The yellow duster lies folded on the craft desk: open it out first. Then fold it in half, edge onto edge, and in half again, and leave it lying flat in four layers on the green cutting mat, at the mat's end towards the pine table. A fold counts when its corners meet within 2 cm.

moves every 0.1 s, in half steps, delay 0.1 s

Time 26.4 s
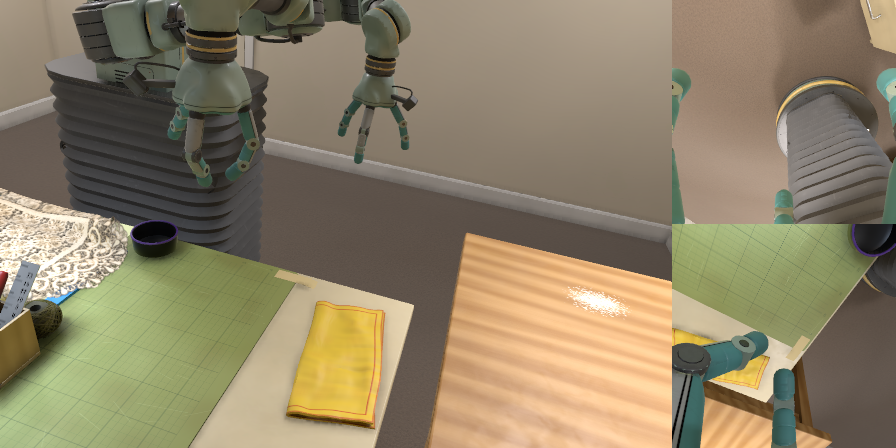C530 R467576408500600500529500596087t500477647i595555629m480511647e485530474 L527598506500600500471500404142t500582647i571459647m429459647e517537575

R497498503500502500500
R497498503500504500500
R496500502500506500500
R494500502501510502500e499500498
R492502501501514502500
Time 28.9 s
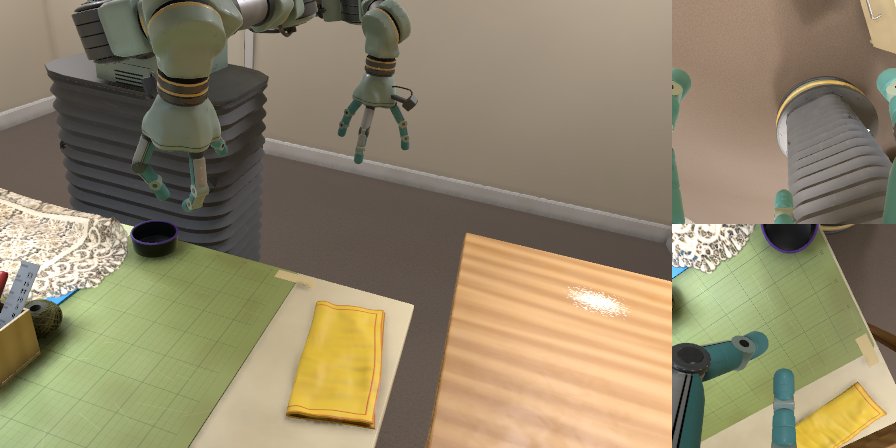C530 R455586409489598517598508517087t500477647i595555629m480511647e481525467 L527598506500600500471500404142t500582647i571459647m429459647e517537575

R479518507500564520500e493498483
R481518506500566520500e490492482
R479518507499566522500e490494482
R479518507499566522500e490494482
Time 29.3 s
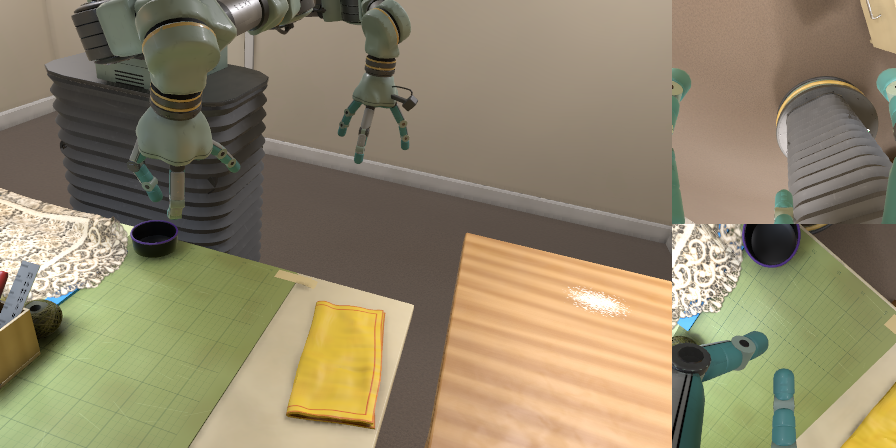C530 R451589409485597522596519481087t500477647i595555629m480511647e479523464 L527598506500600500471500404142t500582647i571459647m429459647e517537575

R477518508498566525500e490496482
R475518508496566526500e491494484
R473518507494564531500e491494484
R466516508491560536500e492494486
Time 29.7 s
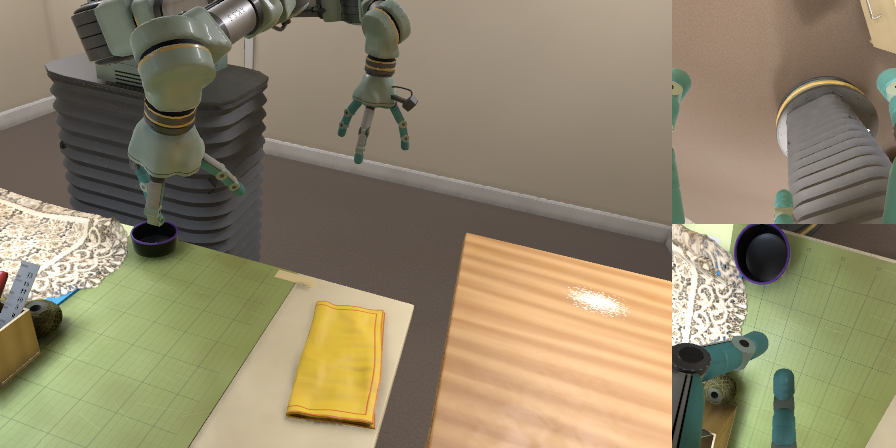C530 R448593410481595526580531448087t500477647i595555629m480511647e478522461 L527599506500600500471500404142t500582647i571459647m429459647e517537575

R455516506490552543500e493496488
R438510502486538554500e495496493
R414498491481516567500e498498501
R398476469477484579500e504500509
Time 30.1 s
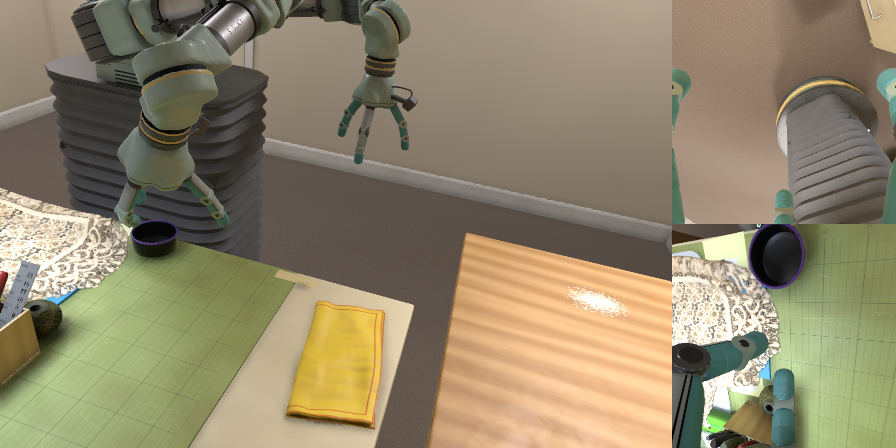C530 R440595411465589528553544427087t500477647i595555629m480511647e476520459 L527599506500600500471500404142t500582647i571459647m429459647e517537575

R398454443479450585500e510506518
R417434416485422582500e515508524
R448422394496402578500e519514529
R488420379505392574500e520516533
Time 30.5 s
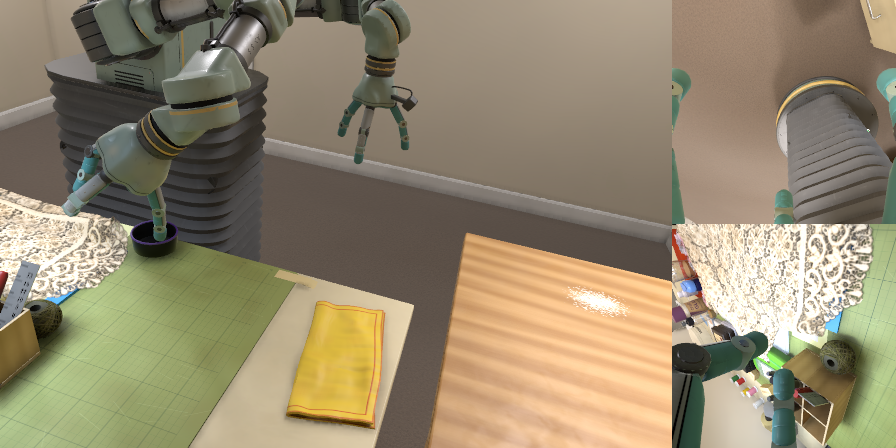C530 R423588401425566505548559435087t500477647i595555629m480511647e477520461 L527599506500600500471500404142t500582647i571459647m429459647e517537575

R529424373513386571500e521518534
R568436373520382568500e522520536
R604452382527380564500e521518539
R636474397534380564500e521520539
